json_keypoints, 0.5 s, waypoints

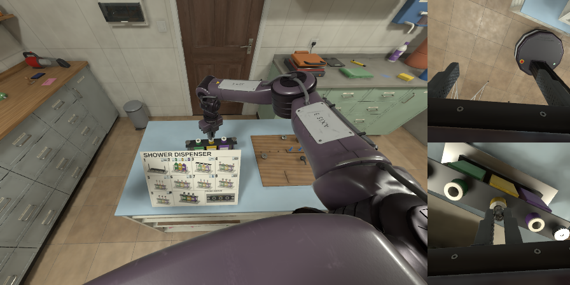R 600 -156 178, 0 0 -100, 30 -95 0, 13. L 326 484 457, 0 0 -100, 0 -100 0, 110. Base. Head -17 52. Camera 128 -21 753, 59 -19 -79, -30 -95 0
{"right": {"points": [599.6, -156.1, 297.7, 594.8, -140.5, 177.7, 604.7, -171.7, 177.7]}, "left": {"points": [326.0, 484.1, 577.4, 325.7, 418.9, 457.5, 325.8, 548.9, 457.3]}, "base": [0.0, 0.0, 0.000], "head": [-0.304, 0.906]}

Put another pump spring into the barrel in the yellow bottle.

{"right": {"points": [599.2, -155.3, 293.4, 596.3, -145.9, 173.4, 602.3, -164.9, 173.4]}, "left": {"points": [326.1, 484.7, 577.1, 325.8, 419.5, 457.2, 325.9, 549.5, 457.0]}, "base": [0.0, -0.1, 0.000], "head": [-0.301, 0.906]}
